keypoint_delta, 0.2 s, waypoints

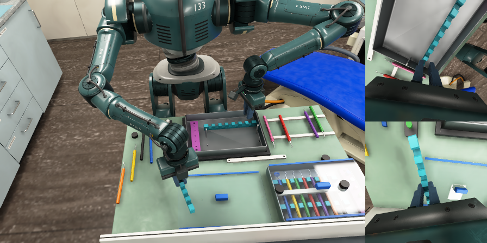R -65 725 435, 0 100 0, 94 0 34, 14. L 189 724 711, -1 100 0, -32 -1 95, 14. Base. Camera 1647, -6 72 69, 100 8 0

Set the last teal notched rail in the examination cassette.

R539498539515501500485501500 L554497503492500497508500504 B500500500
